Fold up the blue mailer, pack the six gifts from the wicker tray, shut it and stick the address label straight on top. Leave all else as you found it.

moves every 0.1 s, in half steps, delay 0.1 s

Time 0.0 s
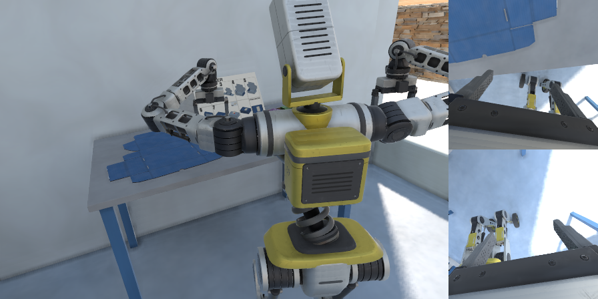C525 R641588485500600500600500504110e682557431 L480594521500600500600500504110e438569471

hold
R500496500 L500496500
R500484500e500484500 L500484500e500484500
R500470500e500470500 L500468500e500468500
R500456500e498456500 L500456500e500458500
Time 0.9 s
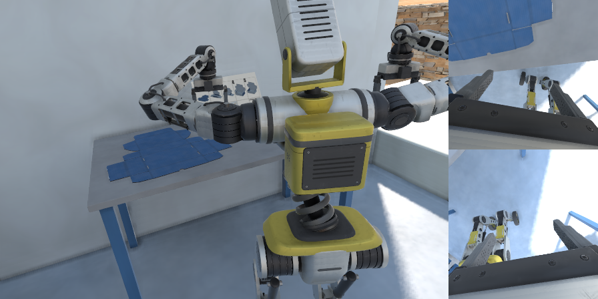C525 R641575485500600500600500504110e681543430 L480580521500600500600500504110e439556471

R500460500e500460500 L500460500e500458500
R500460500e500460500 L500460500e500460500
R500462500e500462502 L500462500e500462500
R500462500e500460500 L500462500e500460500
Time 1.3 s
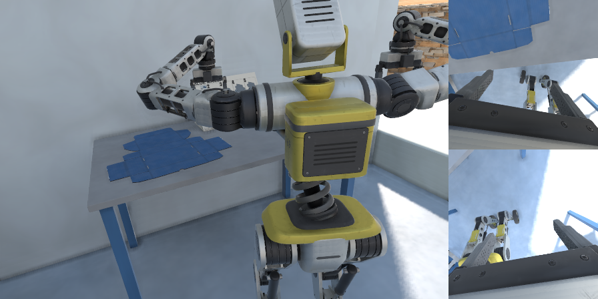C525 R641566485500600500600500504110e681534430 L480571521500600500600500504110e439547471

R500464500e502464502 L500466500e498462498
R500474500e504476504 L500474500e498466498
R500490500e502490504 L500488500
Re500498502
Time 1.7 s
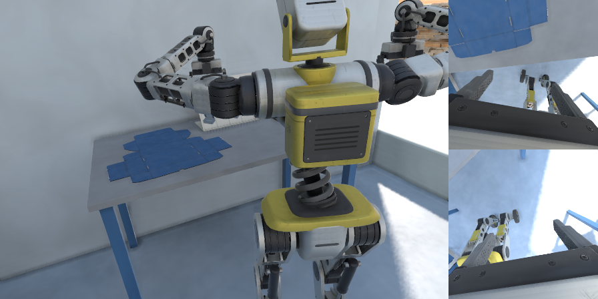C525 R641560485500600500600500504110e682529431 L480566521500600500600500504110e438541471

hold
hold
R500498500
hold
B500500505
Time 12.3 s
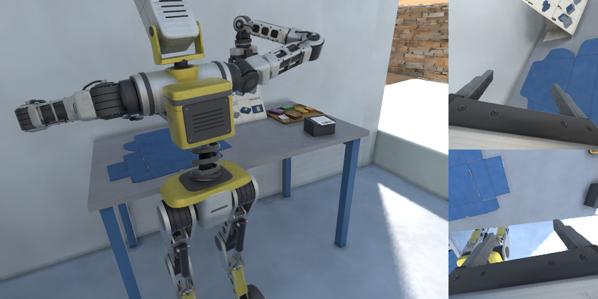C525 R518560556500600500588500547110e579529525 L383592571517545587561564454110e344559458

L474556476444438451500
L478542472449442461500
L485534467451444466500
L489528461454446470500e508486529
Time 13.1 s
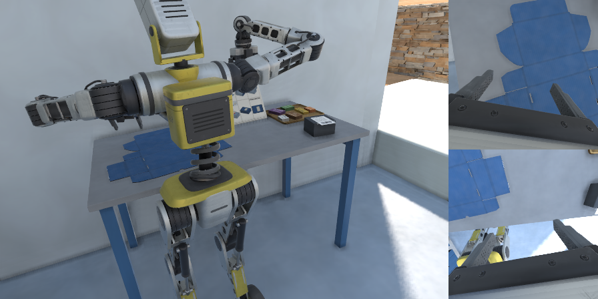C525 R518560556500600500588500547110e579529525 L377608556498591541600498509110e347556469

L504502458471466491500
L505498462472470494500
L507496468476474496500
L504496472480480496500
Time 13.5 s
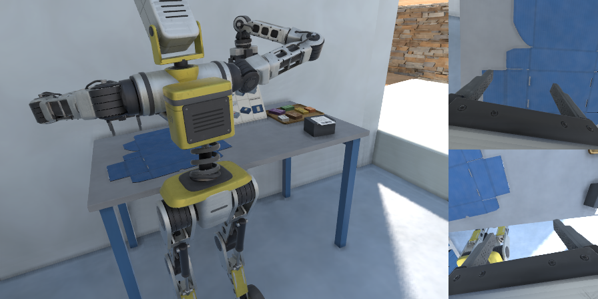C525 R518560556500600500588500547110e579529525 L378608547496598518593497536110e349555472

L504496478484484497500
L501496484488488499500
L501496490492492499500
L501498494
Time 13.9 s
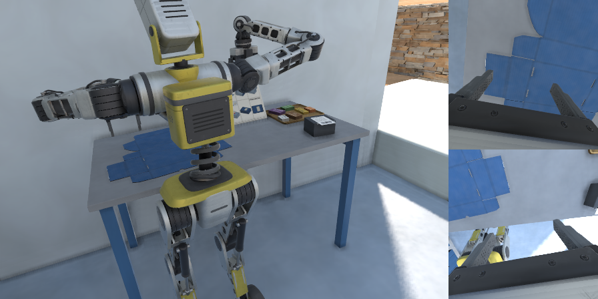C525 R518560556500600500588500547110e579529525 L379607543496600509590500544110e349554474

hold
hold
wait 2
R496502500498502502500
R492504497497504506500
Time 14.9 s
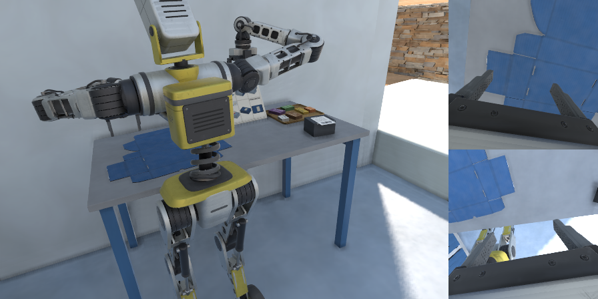C525 R514562555493600496591509540110e579531526 L379607542496600508589500545110e349554473

R459508488482524523500e499516506
R451506486478528526500e499522508
R445500483471532528500
R439496483467534529500
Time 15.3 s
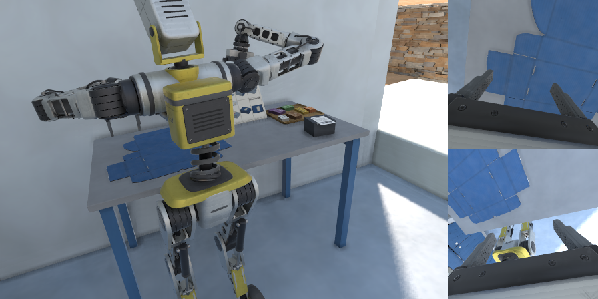C525 R503563551470594482593532515110e578535527 L379607542496600508589500545110e349554473

R435492482461538529500
R431484484453542528500
R429476486445544529500
R429468488439546529500
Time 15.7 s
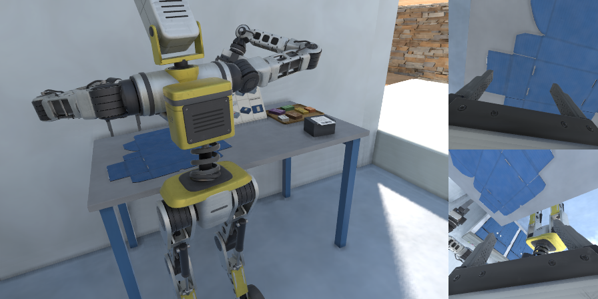C525 R488560548444575466583549473110e578540530 L379607543496600508589500545110e349554473

R428460494432546524500e493538513
R430452500422546523500e488554525
R431448510414544521500e488542521
R436444519406542516500e486532519
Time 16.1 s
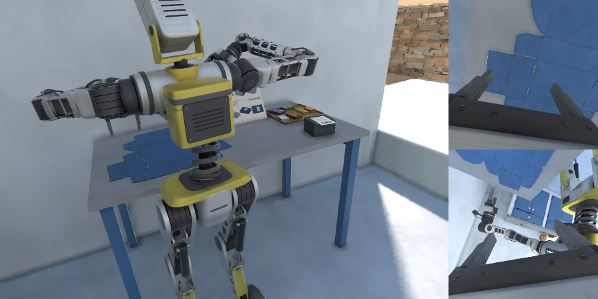C525 R474550548420541456557531424110e575548533 L379607543496600508589500545110e349554473

R439440531398538515500e486530519
R444444543389536512500
R449450556383530508500
R454462566377524505500
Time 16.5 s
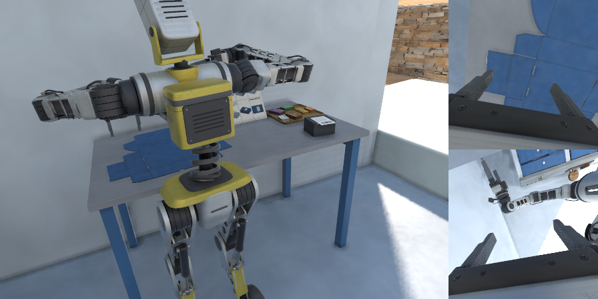C525 R463539555408503462536473411110e571556538 L379607543496600508589500545110e349554474

R455474574373520505500e478528518
R457490583369514505500e476528518
R456510587365510504500e472530520
R454532588361506502500
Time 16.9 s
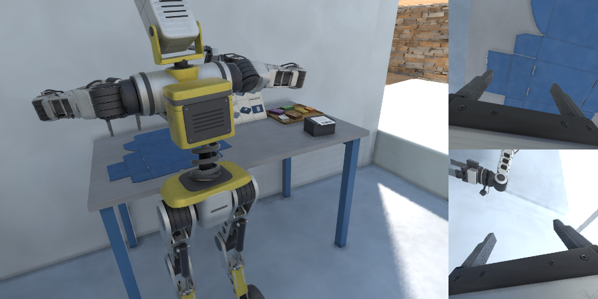C525 R452536573405472490530407479110e565563543 L379607542496600508589500545110e349554473

R453552584361502502500
R451572574361502502500
R448590562361500500500
R446608547364500498500
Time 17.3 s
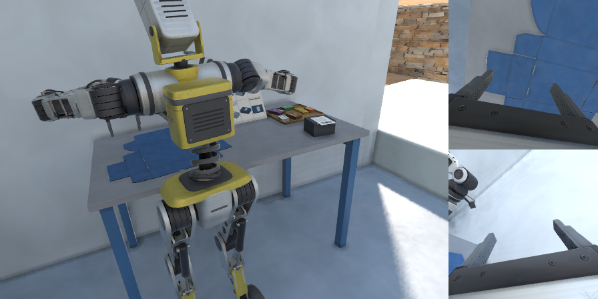C525 R442548588405474518531427561110e558569547 L379607543496600508589500545110e349554473

R445622529364504496500
R447634513366508492500
R450642496369512487500e458516520
R459642484381516478500e458504524
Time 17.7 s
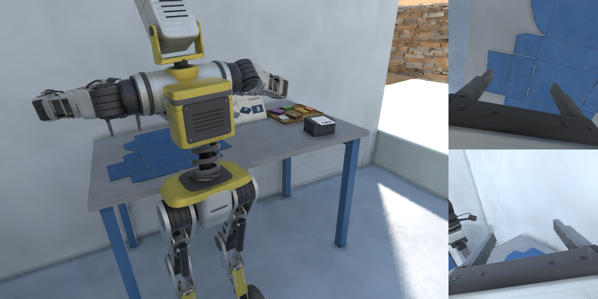C525 R430575593406505533533512594110e549574551 L379607542496600508589500545110e349554473

R477624482406520468500e460496523
R496598482433518460500e464488523
R511572487456514454500e470482521
R521556492472510453500e472476522
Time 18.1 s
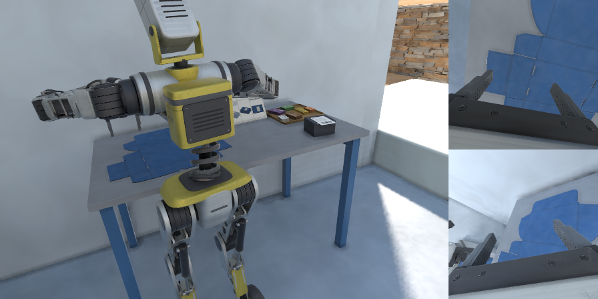C525 R426600590417548529554554564110e541572556 L379607542496600508589500545110e349554473

R529542494480508454500
R535534493482508454500
R539524489484506456500
R541518486485504461500
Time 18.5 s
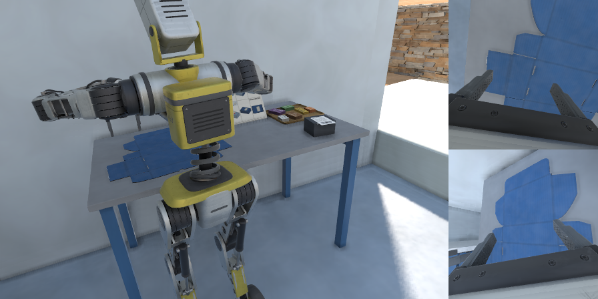C525 R434609588443579523576539552110e536567560 L379607543496600508589500545110e349554473

R543512486485502463500e485472513
R543506486487502463500
R541500486489502465500
R539498485491502469500
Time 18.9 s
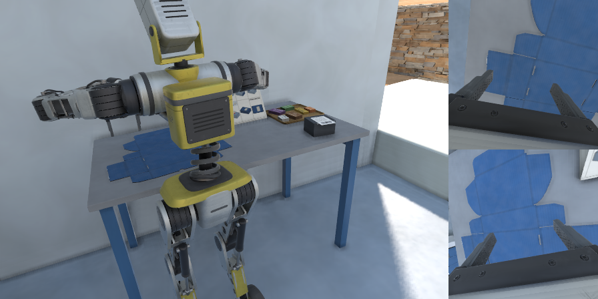C525 R442610585464592516585524548110e532562562 L379607543496600508589500545110e349554473

R537494489492502471500
R535494489492502473500
R531492491494502477500e487478507
R527492492496500482500
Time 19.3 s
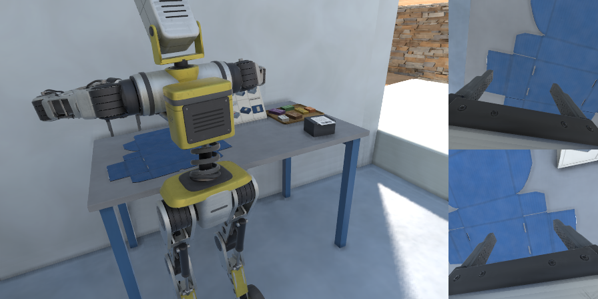C525 R451609582486598510589508545110e530558564 L379607543496600508589500545110e349554473

R521492494495500486500
R517494493497500488500
R512494495499500492500
R506496499498500496500
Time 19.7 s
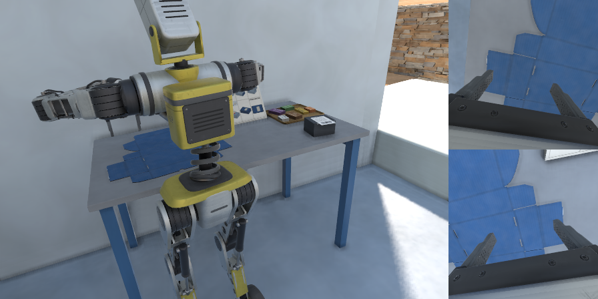C525 R455607581495600508589501545110e529556564 L379607543496600508589500545110e349554473

hold
R500500500
hold
hold
R506528527498500498463 L521526530498500500484
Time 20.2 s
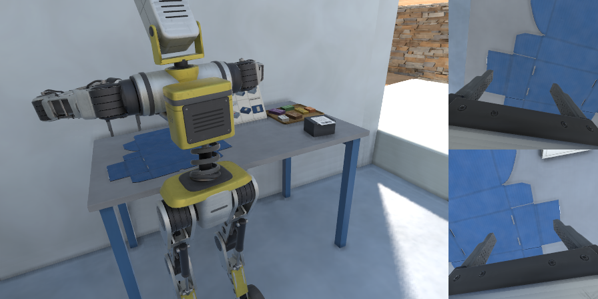C525 R455607581496600508589500545110e528556564 L379607542496600508589500545110e349554473

R513558553494500495460 L543554560496500500467
R518572566492500495460 L552566573494500497500
R518570566492500497460 L550562571494500497484
R515566562494500497460 L550562569496500498500
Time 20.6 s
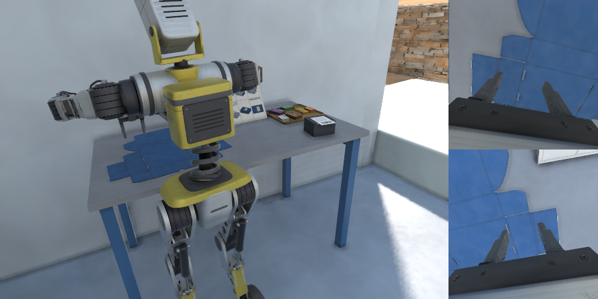C525 R458621593499600503589500545030e525561564 L389619556498600503589500545061e361560489

R515562558496500498470 L550564571496500498489
R509540537498500498500 L545568562496500498500
R503514514 L536572549
L520568528500502500500
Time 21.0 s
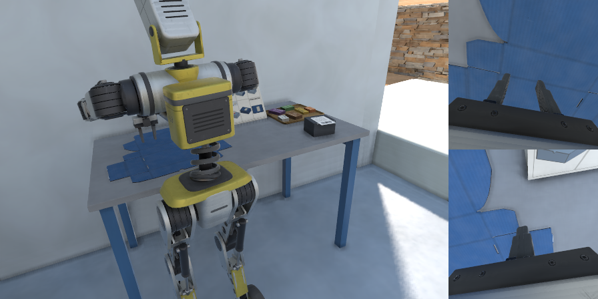C525 R460630601500600500589500545000e521564564 L398632568500600500589500545050e378567501

L505562510e535520513
L500550502500500500500
L500534500
L500518500
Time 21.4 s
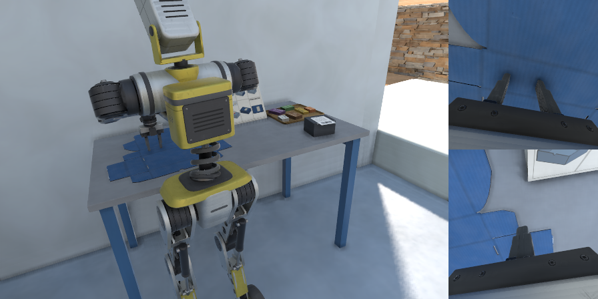C525 R460629601500600501589499545000e521564564 L399643571500600500590500545049e384570503

hold
R500502502
hold
R500508502
R498540504498500500500
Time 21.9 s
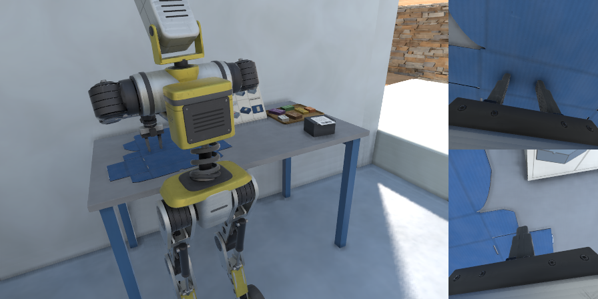C525 R461629601500600501589499545000e521564564 L399644571500600500590500545049e384571503

R498572504
R498574504e482524494
R498554502
R490528497
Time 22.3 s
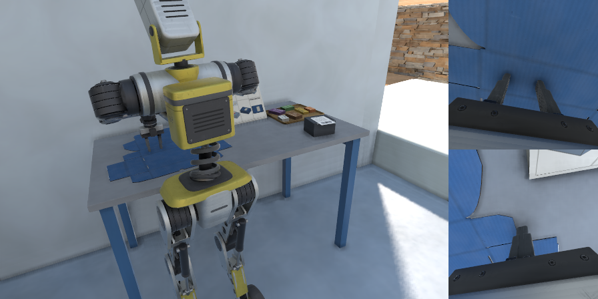C525 R461642601500600500589500545000e518569563 L399644571500600500590500545049e384571503

R483510492
R482502494
R488498497498500504500
R488484497490500517500
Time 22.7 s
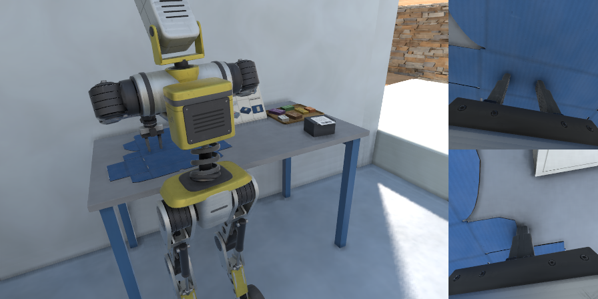C525 R459644600500600500590500544000e517570563 L399644571500600500590500545049e384571503

R484466497483498531500
R480458494481498536500
R475458490481500538500
R471460487481500538500
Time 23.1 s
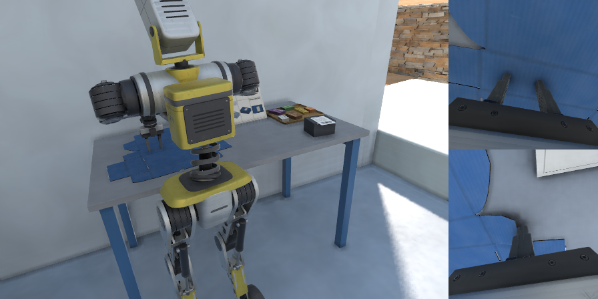C525 R458637600481598490587522543000e524570562 L399644571500600500589500545049e384571503

R467464485481498536500
R463470483481498536500
R459478482483500537500
R458492480485500529500
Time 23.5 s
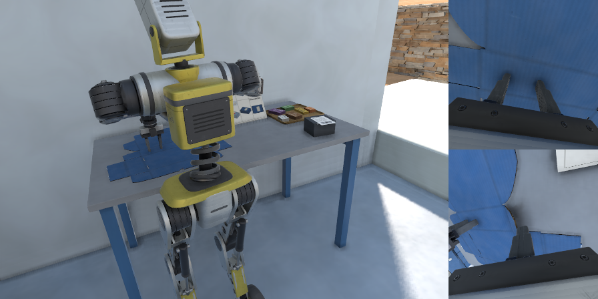C525 R452629597456587477577550539000e528572560 L399644571500600500589500545049e384571503

R456508478490500519500
R448518475498500500500
R446512477508500483500e463486511
R448510477514500473500e455478514
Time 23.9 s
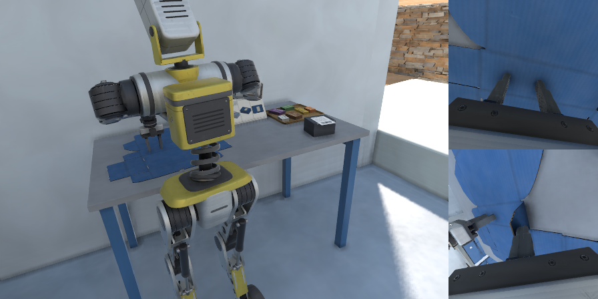C525 R441630591452584475575555537000e523573561 L399644571500600500589500545050e384571503

R452518478517500469500
R458524480515500471500
R465528483512500475500
R475532490510500481500
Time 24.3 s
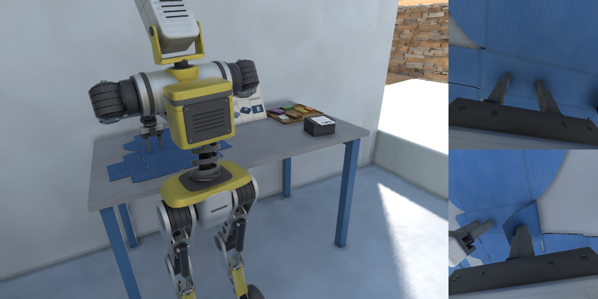C525 R432634587468594484584535542000e511571562 L399644571500600500589500545050e384571503

R481534492507500485500
R486532495503500490500
R490526497503500494500
R496516500
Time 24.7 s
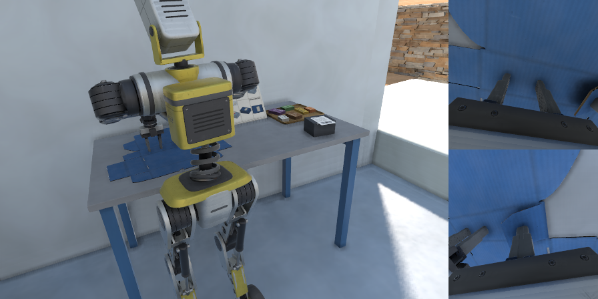C525 R429640585478597488587525543000e504572561 L399644571500600500589500545050e384571503

hold
hold
R500496502
R496466500503500492500
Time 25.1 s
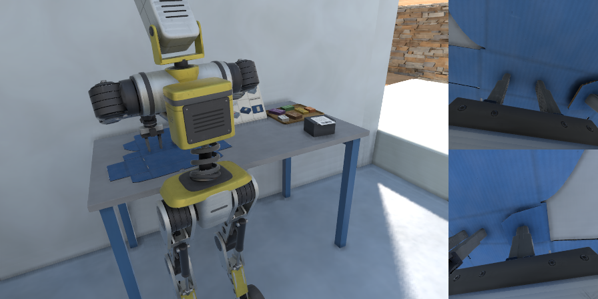C525 R428641585479597489587524544000e504572561 L399644571500600500589500545050e384571503

R492430499505500484500
R490412497508500481500
R490422497510500481532e473448510 L500514500
R479478492510500483500e456472498 L500498500
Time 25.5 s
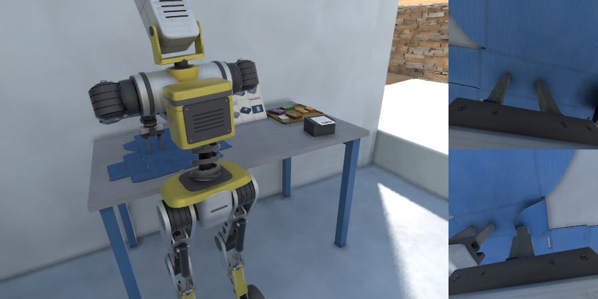C525 R427626584489599494589512544000e499563563 L399644571500600500589500545050e384571503

R469536487505500486540 L498478498500500500495
R471570485503500488518 L485450493
R479576488505500492500 L465438483500500500484
R487570491 L446450473
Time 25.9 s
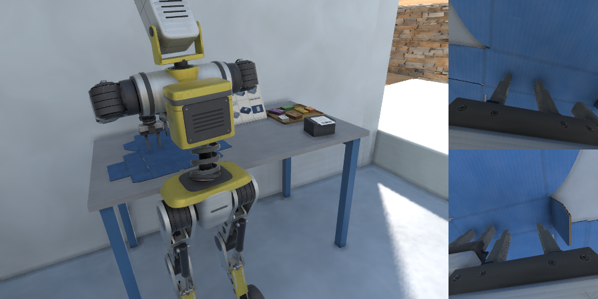C525 R422633582499600498590502545051e488567559 L397637569500600500589500545034e377567500

R496554498502500498500 L425478463500500500488
R500542500 L417490459e438488452
R500532500 L417492457500500500489
R502518500 L417492459
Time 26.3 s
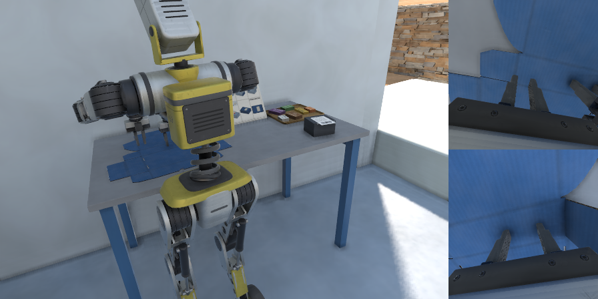C525 R420644581500600500589500545051e485571556 L381631561500600501590500545011e364564490

L417496461498500500489
R502518500 L417496461
L423494463
L452498478
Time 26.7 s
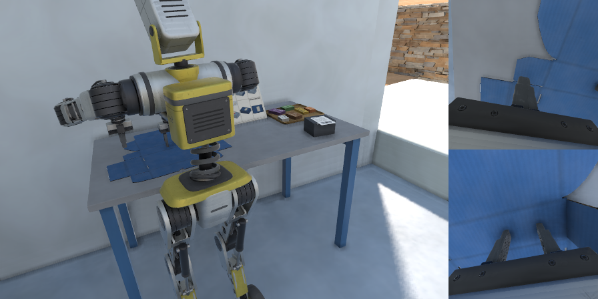C525 R420644581500600500589500545051e485571556 L363630552499600500590500545000e355563481

L483502492
hold
hold
hold
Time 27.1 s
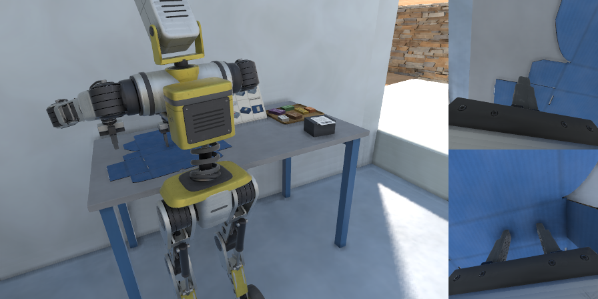C525 R420644581500600500589500545051e485571556 L359629550499600500590500544000e354563479

hold
L498504504
hold
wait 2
L500540504e508510505
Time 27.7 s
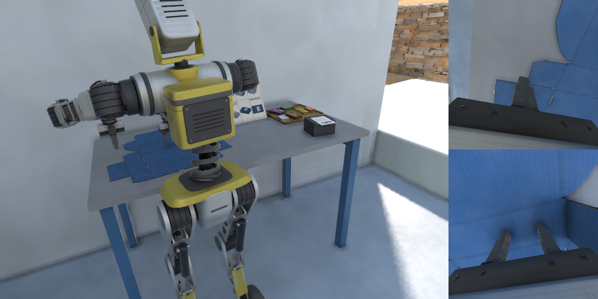C525 R420644581500600500589500545051e485571556 L359630551499600500590500545000e355563480

L500576504500498498500e515526509
L500576502
L500554502
L507528507
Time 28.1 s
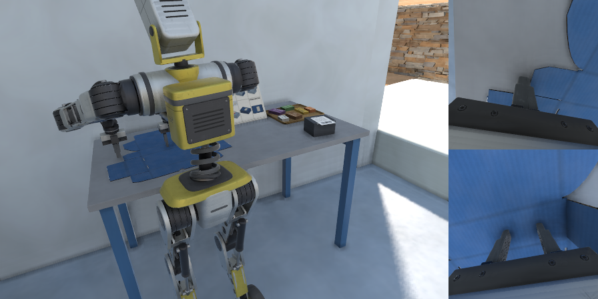C525 R420644581500600500589500545051e485571556 L359644551500600500589500545000e358569482

L515510511
L515502509
L509498507500500498500
L509484507507502485500
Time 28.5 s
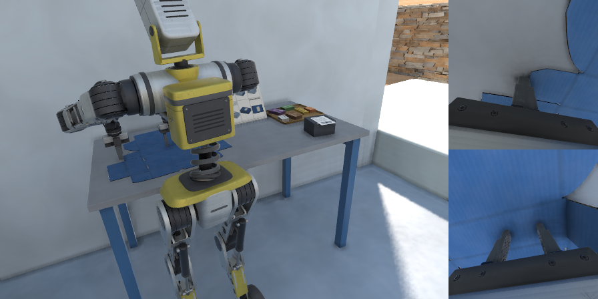C525 R420644581500600500589500545051e485571556 L361644552500600500589500546000e359569483

L511468507515502469500
L517460510517500463500
L521460512519500462500
L527460514519502462500
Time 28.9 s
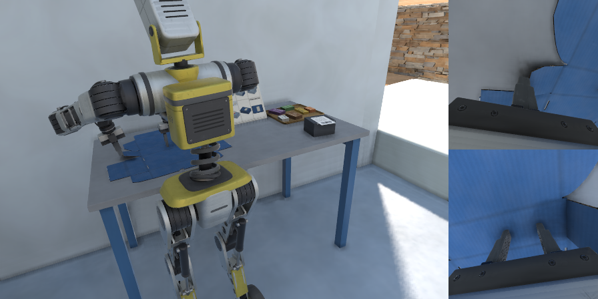C525 R420644581500600500589500545051e485571556 L363635553526596514585470544000e354569476

L533464517519502464500
L536470519517502463500
L538478519517500463500
L540494522513500469500
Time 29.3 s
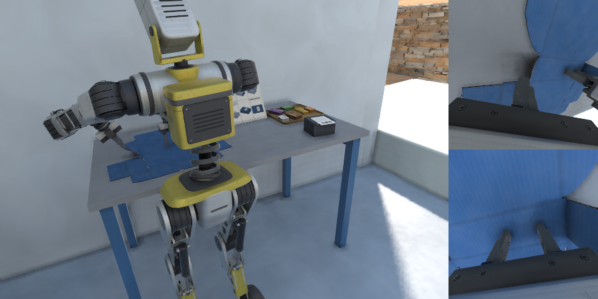C525 R420644581500600500589500545051e485571556 L369628556547585524576447538000e354572472

L544508522508500481500
L552520527500500500500e512504521
L552512531493500515500
L548510528486500527500
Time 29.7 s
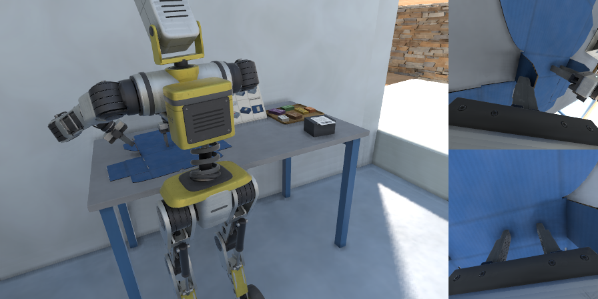C525 R420644581500600500589500545051e485571556 L379630561549584525575445538000e356573476

L546516524483500531500
L540524522485500529500
L532530519488500525500
L525534514490500521500
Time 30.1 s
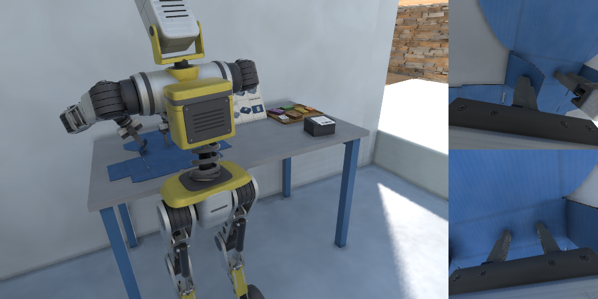C525 R420644581500600500589500545051e485571556 L388635565530594515584467543000e363571487

L519534512493500515500
L511530509495500508500
L505524506496500504500
L502516504
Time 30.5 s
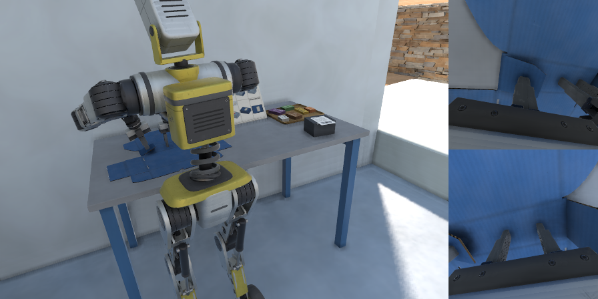C525 R420644581500600500589500545051e485571556 L391641567522597511586476544000e368572491

hold
hold
L500496502500500502500
L504464502497500508500
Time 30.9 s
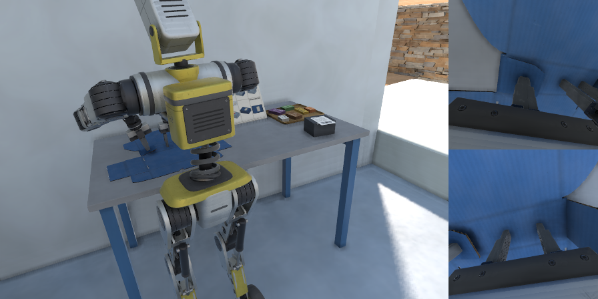C525 R420644581500600500589500545051e485571556 L391640567521597510587477544000e369572492

L506430505493500515500
L505414506490500517500
R502514500 L506420499490500517500e500446520
R502498502 L499456460493500511500e471466485
